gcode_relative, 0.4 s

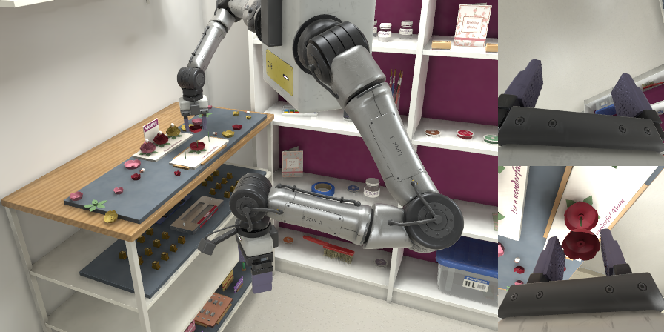R 249 -455 121, 0 0 -100, -100 5 0, 49. L 266 363 112, 0 0 -100, 0 -100 0, 94. Base. Camera 462 1119 742, -22 -87 -45, -96 27 -4

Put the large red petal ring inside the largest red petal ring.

T1 G91 G1 X0.1 Y0.2 Z-28.6 A0.0 B0.0 C0.5 S48.9
